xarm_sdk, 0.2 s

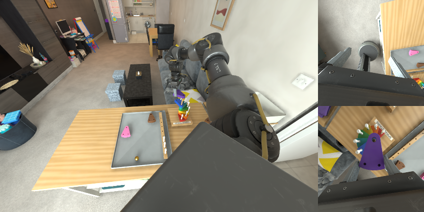R 475 -626 247, -17 -5 -98, -32 95 1, 67. L 450 299 429, 0 0 -100, 44 -90 0, 110. Base. Head -45 45. Camera 108 -58 756, 50 -50 -71, -71 -71 0
right.set_servo_cartesian([474.9, -625.7, 247.0, 179.7, -10.0, -161.2])
right.set_gripper_position(516)
left.set_servo_cartesian([450.3, 299.3, 429.3, 179.8, 0.1, 26.3])
left.set_gripper_position(850)
base.move(0.0, 0.0, 0.0)
head.move(-45.0, 44.9)

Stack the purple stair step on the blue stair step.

right.set_servo_cartesian([475.5, -625.5, 237.4, 179.7, -9.9, -161.3])
right.set_gripper_position(394)
left.set_servo_cartesian([450.4, 299.5, 429.2, 179.8, 0.1, 26.3])
